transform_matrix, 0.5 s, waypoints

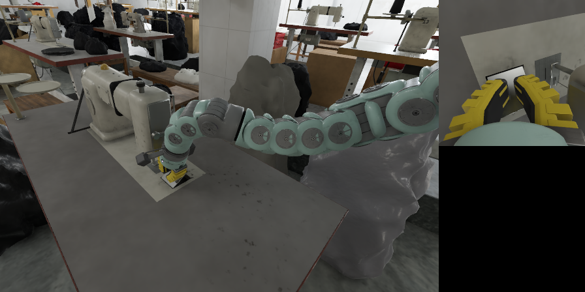R 484 463 45, 30 22 -93, 74 56 37, 9. Camera -12 413 458, 82 -15 -55, -15 -99 5
matrix: -0.598 0.744 0.299 0.484 0.802 0.556 0.220 0.463 -0.003 0.371 -0.928 0.045; gripper: 0.009

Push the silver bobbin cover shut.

matrix: -0.599 0.742 0.301 0.489 0.801 0.558 0.218 0.455 -0.006 0.372 -0.928 0.027; gripper: 0.008
